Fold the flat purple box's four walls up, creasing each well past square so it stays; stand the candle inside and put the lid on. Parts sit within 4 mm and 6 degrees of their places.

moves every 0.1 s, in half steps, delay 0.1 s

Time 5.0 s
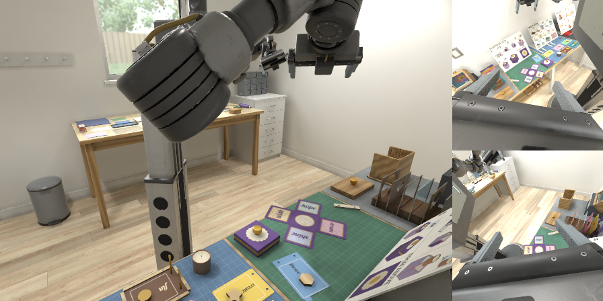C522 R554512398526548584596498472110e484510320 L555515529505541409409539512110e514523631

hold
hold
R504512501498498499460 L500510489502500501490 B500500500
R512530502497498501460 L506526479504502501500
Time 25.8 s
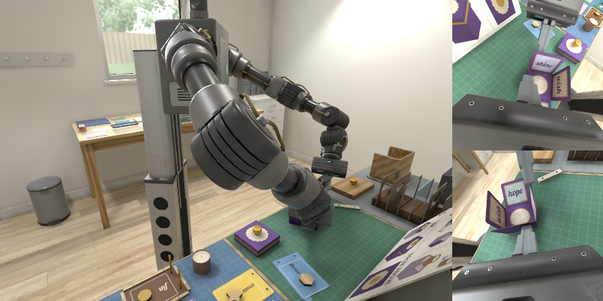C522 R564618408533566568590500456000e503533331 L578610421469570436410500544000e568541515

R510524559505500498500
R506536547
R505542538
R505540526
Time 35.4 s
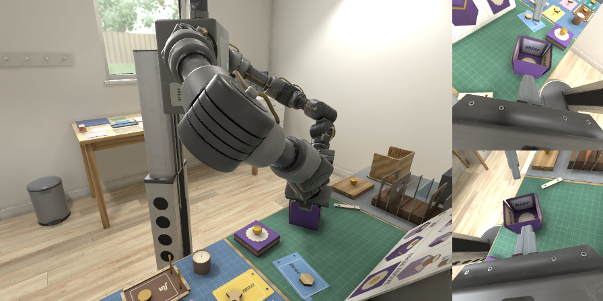C522 R559605405531570564590500456000e497522325 L575608442469568434410500543000e571544542

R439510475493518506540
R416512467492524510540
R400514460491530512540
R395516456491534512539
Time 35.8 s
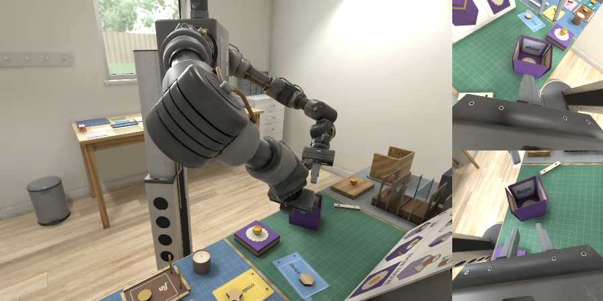C522 R544607398536576555582503442049e484518322 L575608442469568434410500543000e571544542

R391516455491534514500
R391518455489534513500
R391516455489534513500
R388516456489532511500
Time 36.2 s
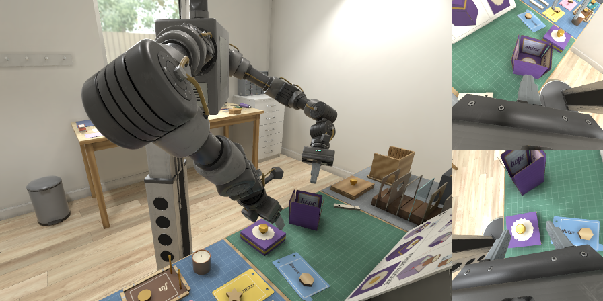C522 R522611389540582540565505424074e470511320 L575608442469568434410500543000e571544542

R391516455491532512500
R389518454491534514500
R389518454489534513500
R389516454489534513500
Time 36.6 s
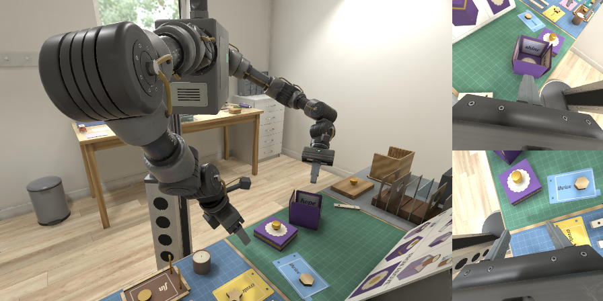C522 R500614380540588525546504411074e463506320 L575608442469568434410500543000e571544542

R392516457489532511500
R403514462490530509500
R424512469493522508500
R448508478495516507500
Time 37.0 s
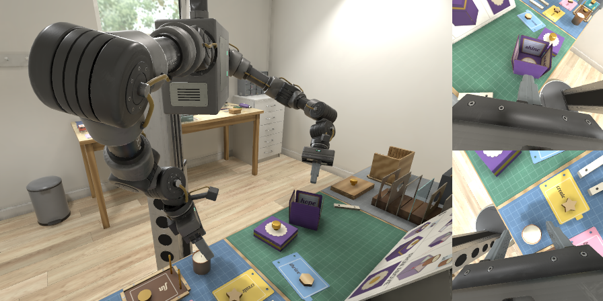C522 R480617372537592512527501404074e461508320 L575608442469568434410500543000e571544542

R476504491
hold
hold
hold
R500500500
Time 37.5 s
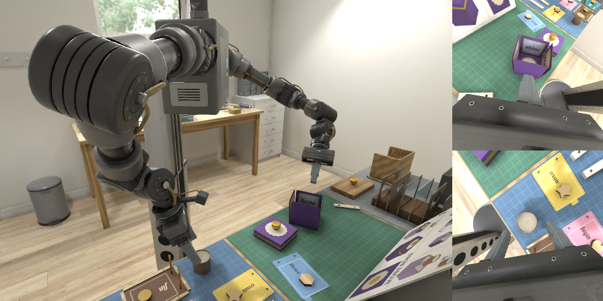C522 R477617370536593509524501403074e460508320 L575608442469568434410500543000e571544542

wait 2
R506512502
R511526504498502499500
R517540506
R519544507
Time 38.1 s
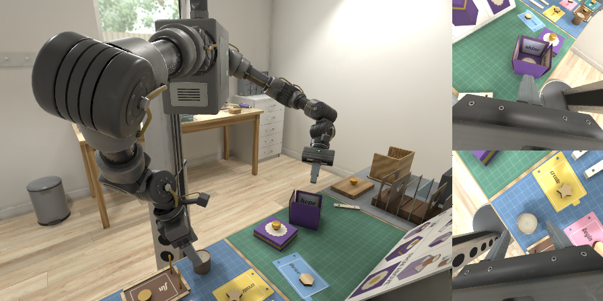C522 R479620371537593509523500403074e461513321 L575608442469568434410500543000e571544542

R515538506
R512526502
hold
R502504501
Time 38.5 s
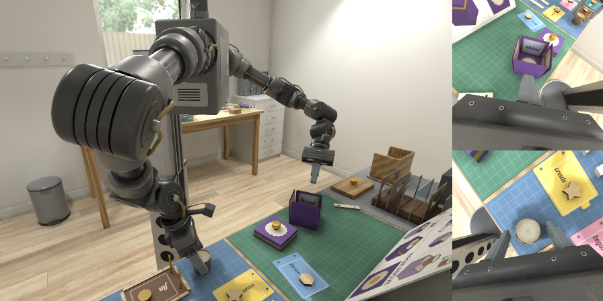C522 R481627372537593509523500403074e463518322 L575608442469568434410500543000e571544542

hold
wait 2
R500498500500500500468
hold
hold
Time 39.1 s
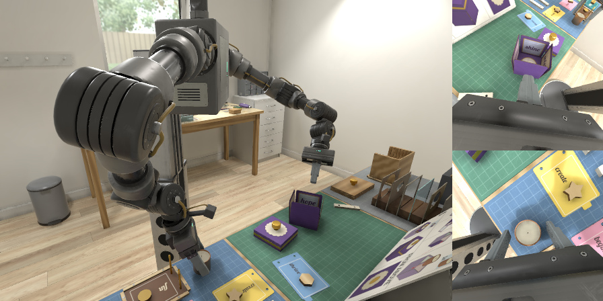C522 R481627372537593508523500403073e463519322 L575608442469568434410500543000e571544542

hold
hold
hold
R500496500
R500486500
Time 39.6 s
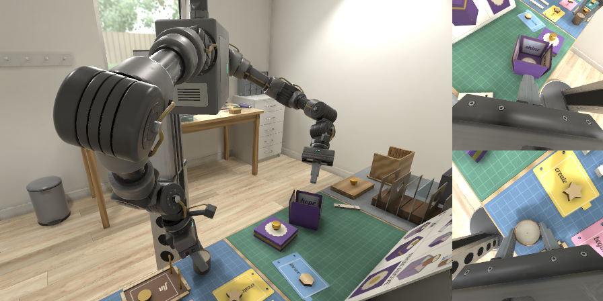C522 R481627372537593508523500403047e463518322 L575608442469568434410500543000e571544542

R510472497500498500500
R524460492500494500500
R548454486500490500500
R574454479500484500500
